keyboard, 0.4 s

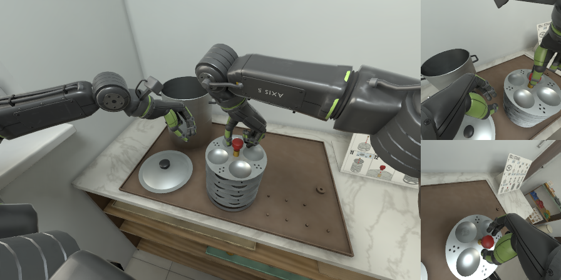R 80 334 352, -16 99 -4, 96 17 21, 40, tips 15 19 125, 24 74 126, 6 74 125, -9 40 65, -21 39 59. L -64 342 391, 45 87 -20, -40 0 -92, 12, tips 15 -33 125, 24 -60 125, 6 -60 125, -10 -40 66, -22 -39 59. Base. Camera 1440, 0 68 73, 100 0 0

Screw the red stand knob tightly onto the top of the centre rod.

R> a1 f1 w1 q41 j1 middle 1 1 0
